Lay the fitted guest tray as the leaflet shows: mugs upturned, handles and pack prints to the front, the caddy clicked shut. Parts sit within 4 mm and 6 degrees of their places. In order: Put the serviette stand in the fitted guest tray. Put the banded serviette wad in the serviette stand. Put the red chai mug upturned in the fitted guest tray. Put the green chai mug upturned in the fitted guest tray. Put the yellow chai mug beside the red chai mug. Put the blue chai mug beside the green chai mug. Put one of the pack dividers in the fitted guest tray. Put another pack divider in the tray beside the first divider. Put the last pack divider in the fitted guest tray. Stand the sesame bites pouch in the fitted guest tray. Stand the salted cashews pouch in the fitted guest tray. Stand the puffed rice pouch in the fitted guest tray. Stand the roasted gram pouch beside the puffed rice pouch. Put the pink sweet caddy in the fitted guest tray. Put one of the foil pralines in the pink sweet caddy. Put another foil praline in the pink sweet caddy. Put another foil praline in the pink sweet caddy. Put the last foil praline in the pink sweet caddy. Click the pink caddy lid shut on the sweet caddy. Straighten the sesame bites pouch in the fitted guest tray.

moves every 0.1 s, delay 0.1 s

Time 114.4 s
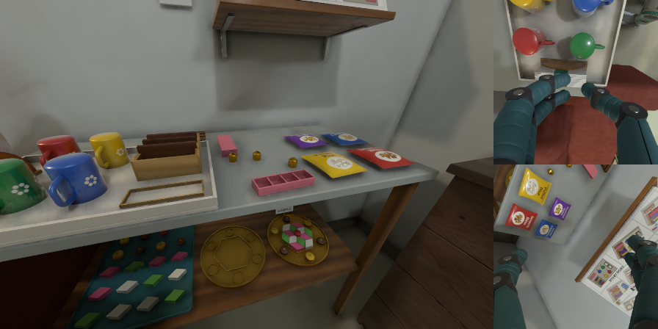C529 R563442312466569564435434537121t500431646i512569647m488569647e625420215 L397499302500600500527500404013t500516646i512486647m488486647e363451235 E498528

R492479512507496527500t500503500i500496500m500496500e509514495
R495478512508498527500e511517497
R499478513509499527500t500503501i500497501m500497501e512519500
R501480515509501527500t500519503i500485503m500485503
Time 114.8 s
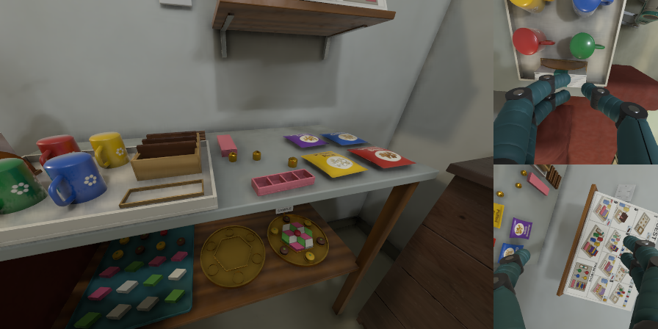C529 R560431317439542568466409525113t500434646i512564647m488564647e629427214 L397499302500600500527500404013t500516646i512486647m488486647e363451235 E498528

R504481516508503527500t500504501i500497501m500497501
R507482516508504526500t500516501i500487501m500487501
R510484516507506525500t500490497i500507497m500507497
R512486517506507524500
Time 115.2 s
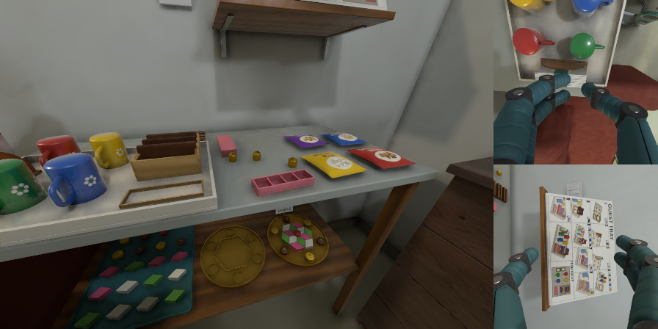C529 R562422324433506574505401513091t500447648i512554649m488554649e633435216 L397499302500600500527500404013t500516646i512486647m488486647e363451235 E498528

R513490516504508521500i500510498m500510498
R512494513502508516500
R512496512502507514500
R512496512502507515500
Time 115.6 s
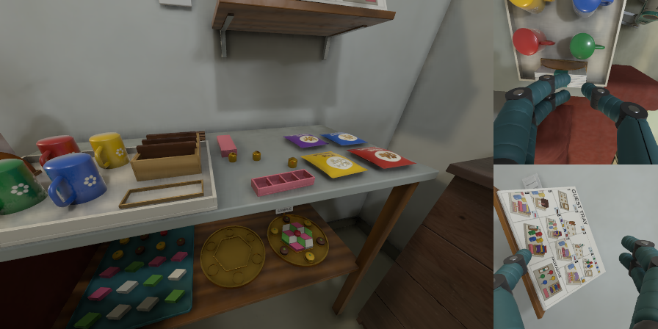C529 R568418331443484581534406506112t500435645i512564647m488564647e636443220 L397499302500600500527500404013t500516646i512486647m488486647e363451235 E498528

R516498517501510519500e503515514
R521501522499514523500e501506514
R523505523498515523500
R525511524495516522500
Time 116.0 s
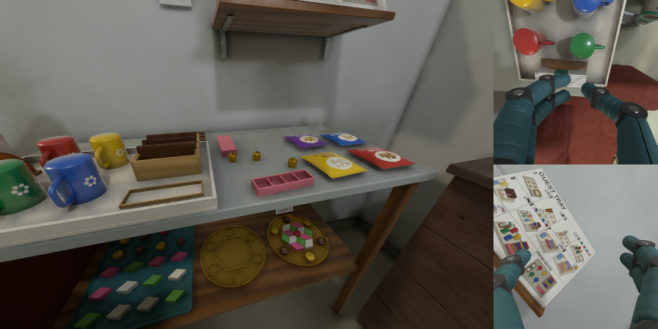C529 R576418339464471589560420498112t500435645i512564647m488564647e637447226 L397499302500600500527500404013t500516646i512486647m488486647e363451236 E498528

R526516524493517522500
R525523524490518521500
R523529524487517519500
R522534524485516518500
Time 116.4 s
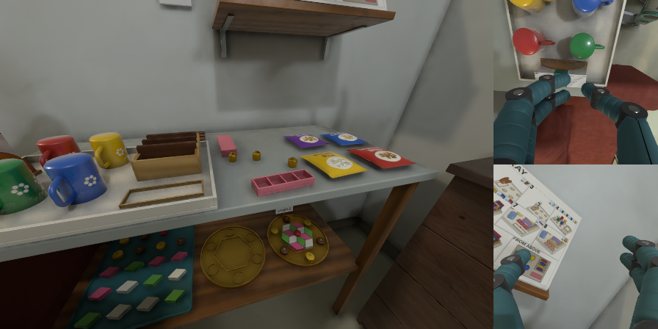C529 R588426350497476597580442488112t500435645i512564647m488564647e635441235 L397499302500600500527500404013t500516646i512486647m488486647e363451236 E498528

R519539522483515517500
R516544520481515515500
R512548517479513514500
R508550515477511513500e488487523
